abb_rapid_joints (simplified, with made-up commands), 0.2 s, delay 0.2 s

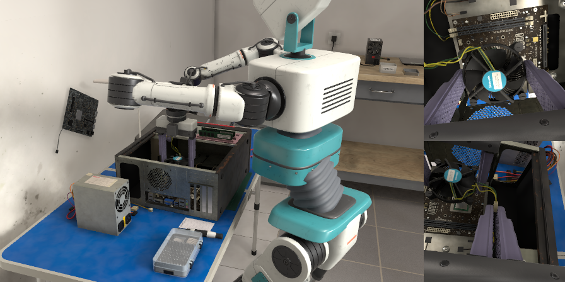R joints 98 8 -116 66 -28 50 -83, 501 122 190, -17 67 -72, 93 35 10, 5. L joints 98 43 -109 116 -90 76 5, 398 169 129, 0 0 -100, -92 -40 0, 91. Torso joints 312. Base. Camera -555 1032 739, 63 -68 -38, -73 -68 1
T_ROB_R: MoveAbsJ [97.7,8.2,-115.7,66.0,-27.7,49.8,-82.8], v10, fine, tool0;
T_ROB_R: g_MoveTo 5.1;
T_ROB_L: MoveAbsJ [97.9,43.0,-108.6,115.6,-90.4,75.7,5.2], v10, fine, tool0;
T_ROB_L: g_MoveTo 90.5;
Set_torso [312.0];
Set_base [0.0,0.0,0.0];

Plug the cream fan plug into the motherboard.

T_ROB_R: MoveAbsJ [95.4,3.3,-118.7,61.3,-28.3,51.6,-77.7], v150, fine, tool0;
T_ROB_R: g_MoveTo 4.6;
T_ROB_L: MoveAbsJ [91.7,41.3,-112.2,112.9,-97.3,70.2,6.1], v150, fine, tool0;
T_ROB_L: g_MoveTo 70.4;
Set_base [-0.1,0.0,0.0];
